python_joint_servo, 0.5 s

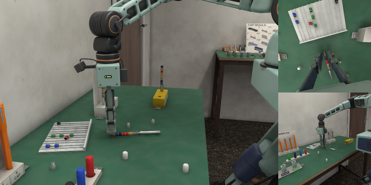R joints 41 74 71 106 101 -68 -136, 505 61 39, -1 -1 -100, 27 -96 0, 21. Torso joints 345. Base. Camera 298 717 340, 18 -94 -29, -98 -18 0
arm.servo_j([0.712, 1.297, 1.234, 1.846, 1.767, -1.192, -2.368])
arm.gripper.move(0.021)
torso.move(0.345)
base.move(0.000, 0.000, 0.000)

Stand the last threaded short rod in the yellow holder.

arm.servo_j([0.631, 1.319, 1.240, 1.690, 1.984, -1.465, -2.479])
arm.gripper.move(0.022)
